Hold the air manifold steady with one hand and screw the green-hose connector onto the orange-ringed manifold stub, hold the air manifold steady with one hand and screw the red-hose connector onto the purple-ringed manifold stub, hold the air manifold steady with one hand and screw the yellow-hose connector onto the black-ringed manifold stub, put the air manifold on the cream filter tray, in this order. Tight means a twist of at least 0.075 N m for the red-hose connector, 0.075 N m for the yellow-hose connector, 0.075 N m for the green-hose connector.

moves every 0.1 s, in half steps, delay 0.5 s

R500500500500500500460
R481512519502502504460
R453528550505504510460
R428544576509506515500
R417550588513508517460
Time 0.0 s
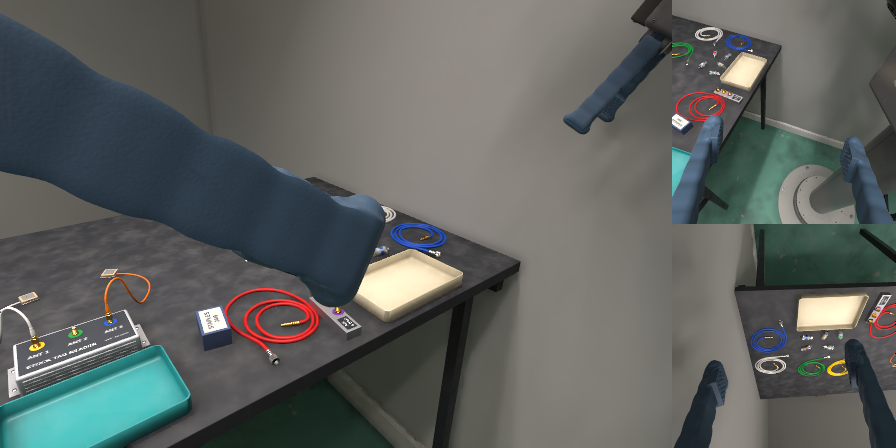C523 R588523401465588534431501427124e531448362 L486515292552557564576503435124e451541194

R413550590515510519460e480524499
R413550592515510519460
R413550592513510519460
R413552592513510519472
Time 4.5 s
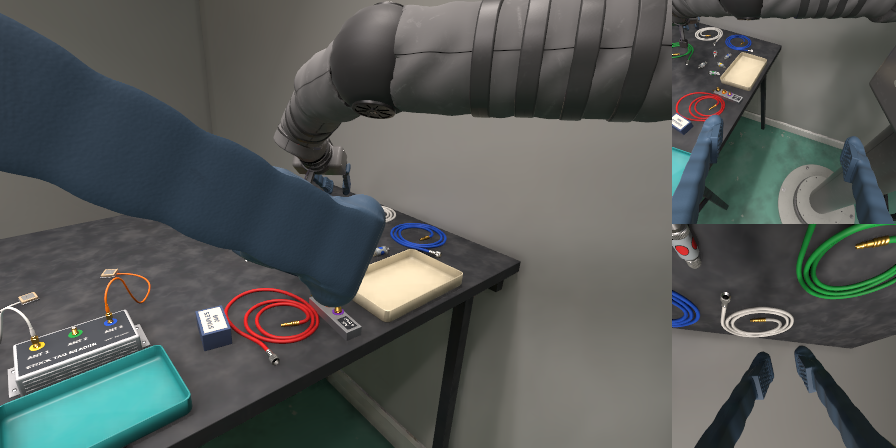C523 R500575477526563574404507529024e508506354 L486515292552557564576503435124e451540194

Re512568493
Re518568497
Re522570501
Re528570505
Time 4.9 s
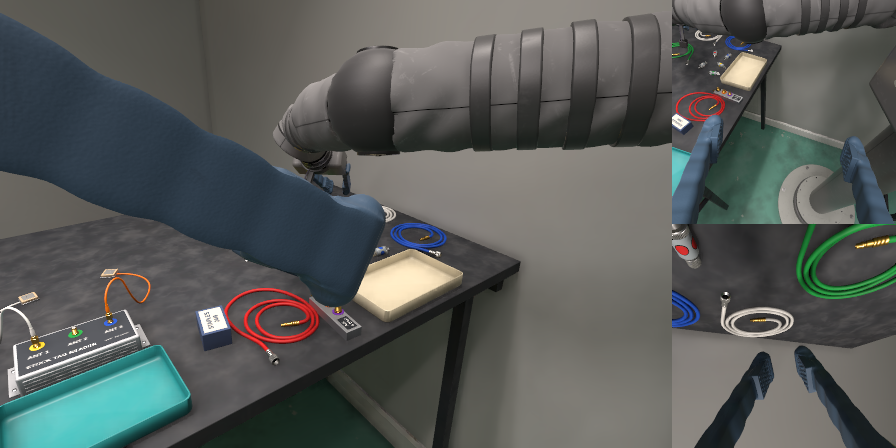C523 R500575477526563573404506529024e508516352 L486515292552557564576503435124e451541194

Re531570512
Re537568516
Re541566522
Re547562526
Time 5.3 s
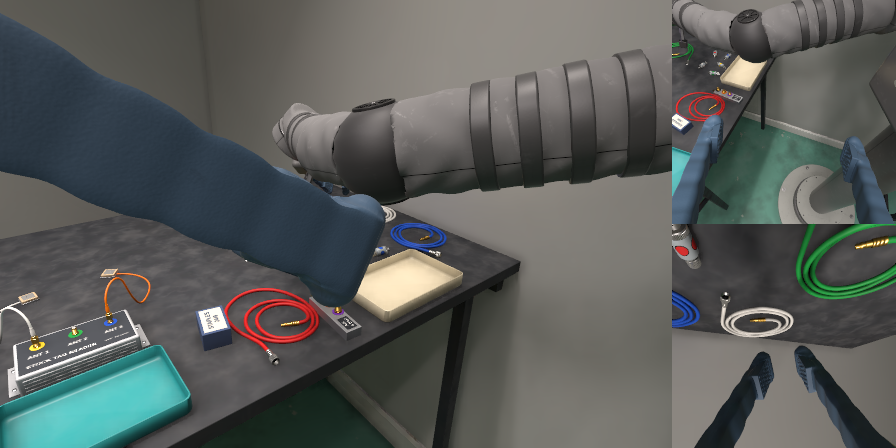C523 R500575477526563573404506529024e511528351 L486515292552556564576503435124e451541194

Re548556531
R502502500e539540526
Re523522515
hold
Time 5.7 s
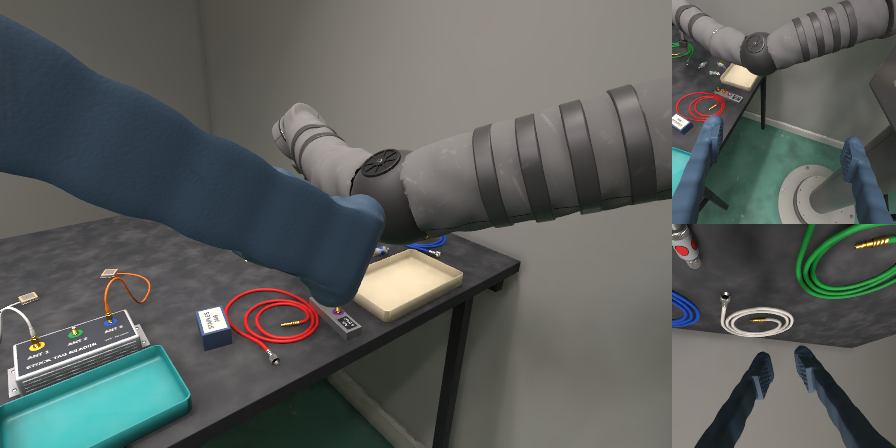C523 R500575477526562574404506529024e517540353 L486515292552556564576503435124e451541194

hold
hold
R477510475504502500500
R457520448508504500500
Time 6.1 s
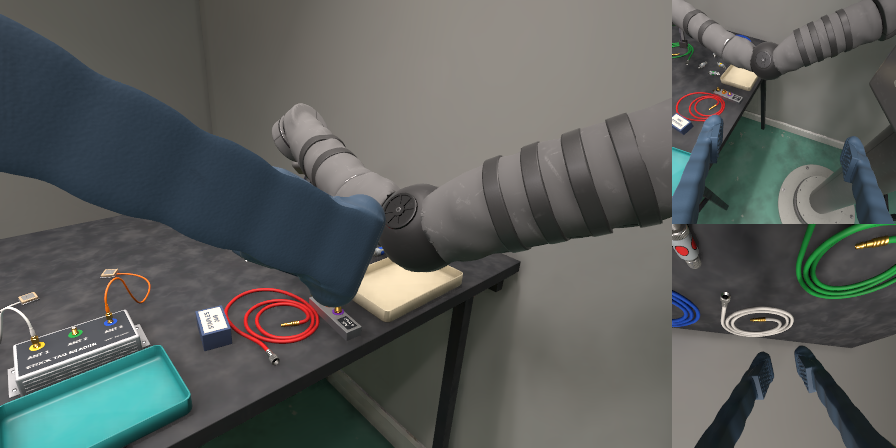C523 R500575477526562574404506529024e524548357 L486515292552556564576503435124e451541194

R440528425510504501500
R440530425512504503500
R444534429512504503500
R445540435512504503500
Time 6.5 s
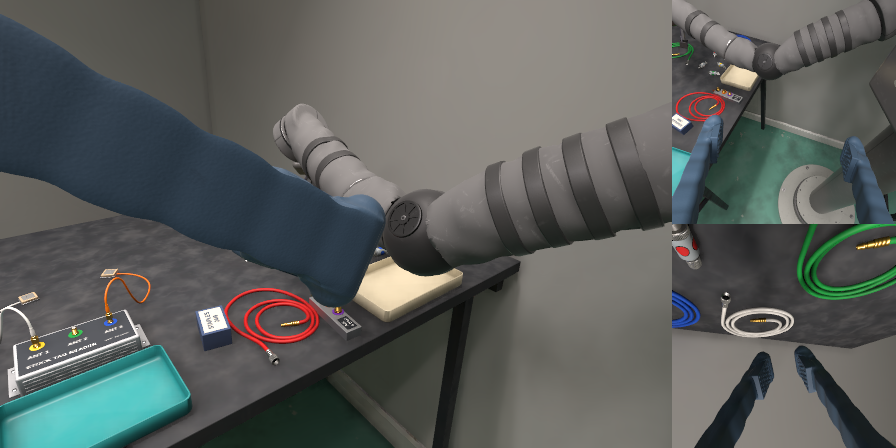C523 R500575477526562574404506529024e524548357 L486515292552557564576503435124e451541194

R453548441510504501500
R462550452508504500500
R476538469
R487520485
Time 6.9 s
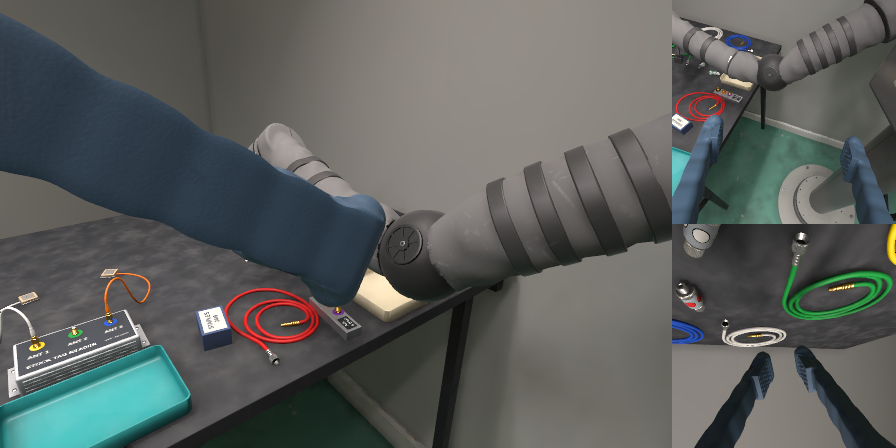C523 R489580464527557577405503531024e522552348 L486515292552557564576503435124e451540194

R496506496502500502500
hold
hold
hold
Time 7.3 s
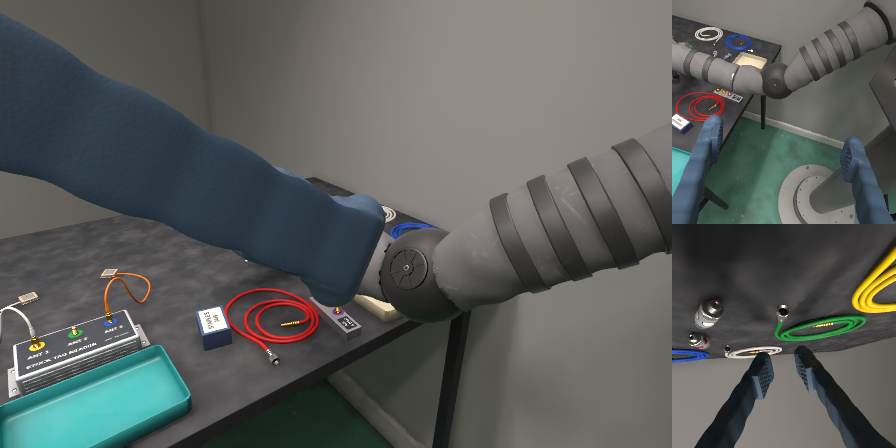C523 R482588455529553579406501534024e522554344 L486515292552557564576503435124e451540194

R500504502
R502508504
R502512506
R502514506
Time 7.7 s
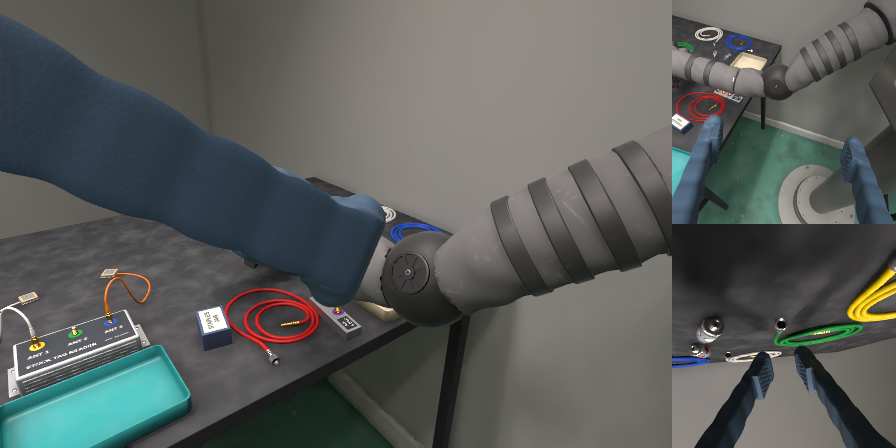C523 R482589454528553580406500534024e522555343 L486515292552556564576503435124e451541194

R502514506
R502512506
R502512506
R500512506498500500500
R500514506
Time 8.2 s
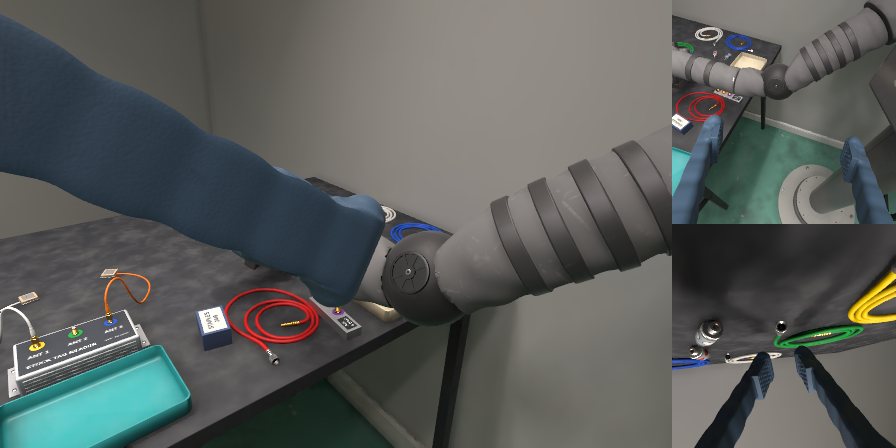C523 R482591455529553580406500534024e523555345 L486515292552556564576503435124e451541194

R500514504
R500514500
R500514500
R500514500
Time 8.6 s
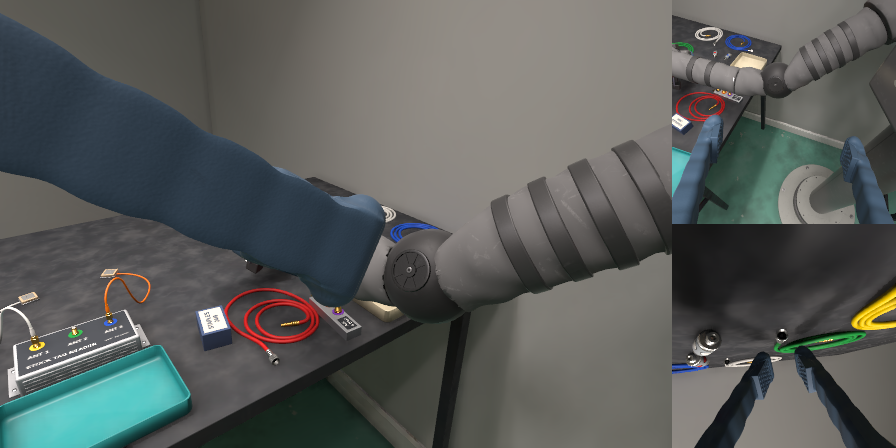C523 R482593456529553580406500534024e523555346 L486515292552556564576503435124e451541194

R500514500
R500514500
R500512500
R500500500
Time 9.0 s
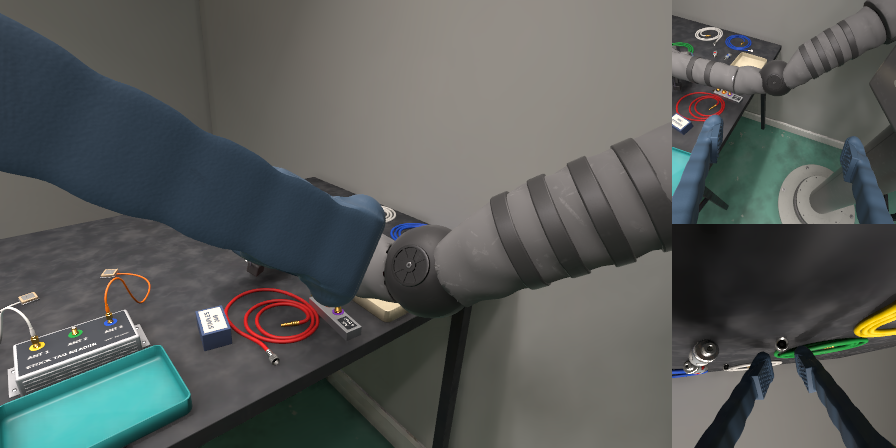C523 R482595456529553579406500534024e524555347 L486515292552556564576503435124e451541194

hold
hold
hold
hold
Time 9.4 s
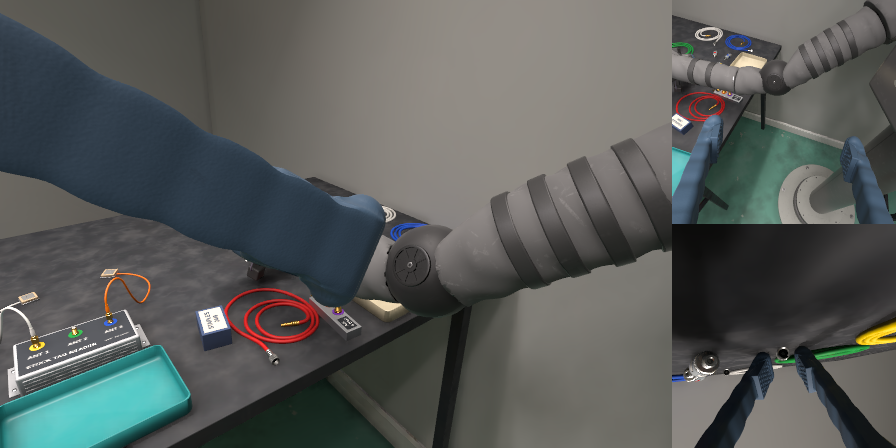C523 R482597456529553580406500534024e524555348 L486515292552556564576503435124e451541194

hold
R502500502
R502502502
R502504504
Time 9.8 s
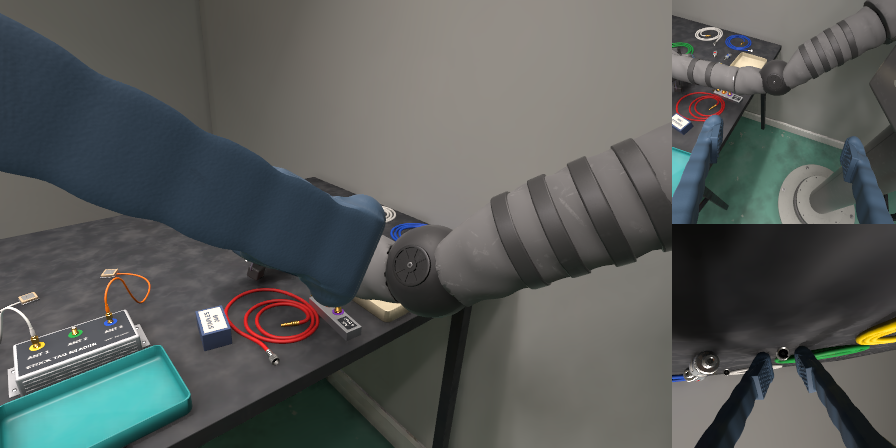C523 R482597457528554579406500534024e524555348 L486515292552556564576503435124e451541194

R502506504
hold
hold
R502506504500500500490
R502506504500500500490
R502506504500500500490
R502506502500500500482
hold
R502504502
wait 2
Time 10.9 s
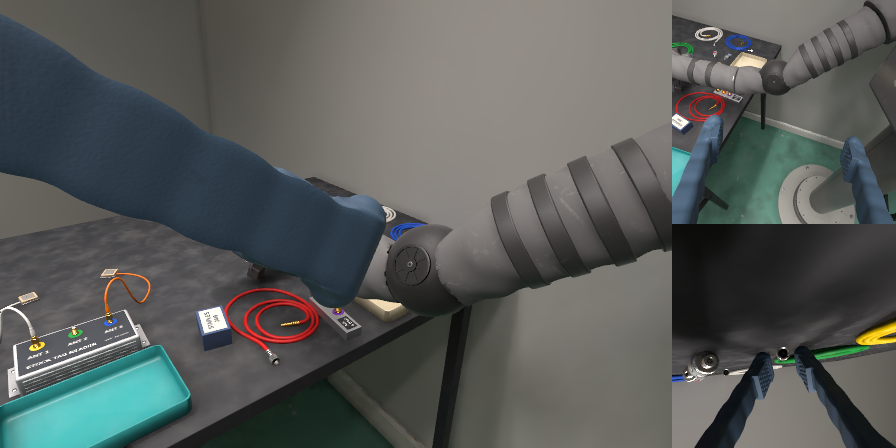C523 R482597457529554579406500534014e524555348 L486515292552556564576503435124e451541194

R500478498500498500500
R500450492500494500500
R499416482500486500500
R500402468500478498500e505532436
R500400456502470498500e525550441
